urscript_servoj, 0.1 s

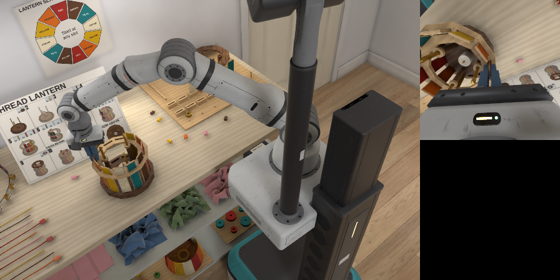R joints -52 49 70 0 61 -103, 468 530 137, 0 0 -100, 41 91 0, 4. Torso joints 505. Base. Camera -519 619 1092, 61 -33 -72, -56 -83 -9
servoj([-0.9146, 0.8586, 1.2241, -0.0004, 1.0583, -1.8022])
rq_move(245)
set_torso([0.505])
set_base([0.000, 0.000, 0.0000])

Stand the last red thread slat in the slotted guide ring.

servoj([-0.9145, 0.8583, 1.2294, -0.0003, 1.0519, -1.8021])
rq_move(207)
set_base([0.000, 0.000, 0.0001])
